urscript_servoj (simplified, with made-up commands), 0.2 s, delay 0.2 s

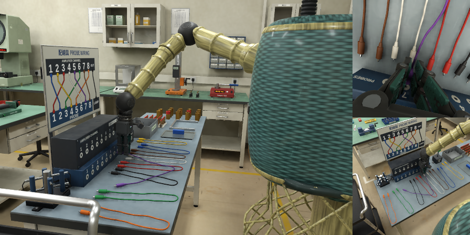R joints 114 33 36 105 -78 -46 56, 733 -200 47, 5 1 -100, -3 100 0, 11. Torso joints 687. Base. Camera 256 945 492, 19 -95 -22, -98 -21 3
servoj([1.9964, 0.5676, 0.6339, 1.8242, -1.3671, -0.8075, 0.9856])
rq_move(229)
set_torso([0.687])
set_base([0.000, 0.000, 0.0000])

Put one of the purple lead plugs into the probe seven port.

servoj([1.9910, 0.5626, 0.6303, 1.8194, -1.3723, -0.8012, 0.9867])
rq_move(254)
set_base([0.000, 0.000, -0.0004])
